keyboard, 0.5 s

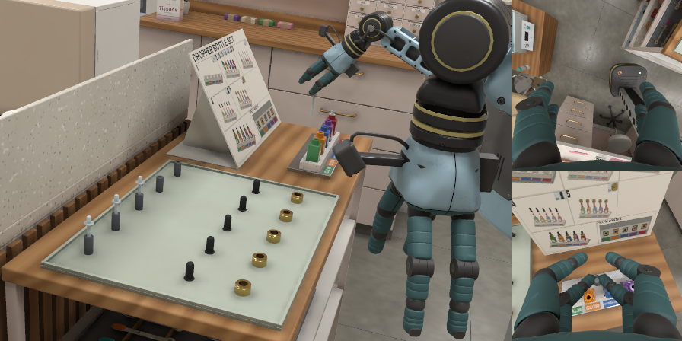R 184 400 1609, -57 77 30, 46 0 89, 23, tips 19 -20 131, 19 20 131, -19 10 132, -19 -10 132. L 176 297 512, 0 100 0, -6 0 100, 112, tips 19 66 131, 19 -66 131, -19 -66 131, -19 66 131. Base. Camera 1459, 4 38 93, 99 -10 0

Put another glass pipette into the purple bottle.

R> d41 f18 w54 e2 x1
